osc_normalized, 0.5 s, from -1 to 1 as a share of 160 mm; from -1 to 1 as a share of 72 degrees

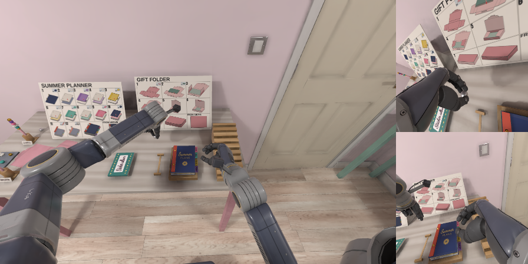R 481 -63 178, 49 62 -61, 85 -48 20, 13, tips 15 33 124, 24 61 126, 6 61 125, -10 40 66, -21 39 60. L 669 153 111, 0 0 -100, -85 -53 0, 10, tips 15 -33 124, 24 -56 125, 6 -60 126, -10 -43 56, -22 -42 51. Base. Camera 115 -6 665, 71 -6 -70, -8 -100 0

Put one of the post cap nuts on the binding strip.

[0.000, -0.002, 0.000, 0.000, 0.000, 0.000, 0.72, 0.000, 0.000, 0.000, 0.000, 0.000, 0.000, 0.000, 0.000, 0.000, 0.000, 0.000, 0.000, 0.000, 0.000, 0.000, -0.322, -0.471, -0.019, 0.002, -0.001, 0.116, 1.00, 0.000, 0.000, 0.000, 0.000, 0.000, 0.000, 0.000, 0.000, 0.000, 0.000, 0.000, 0.000, 0.000, 0.000, 0.000, 0.000, 0.000, 0.000]
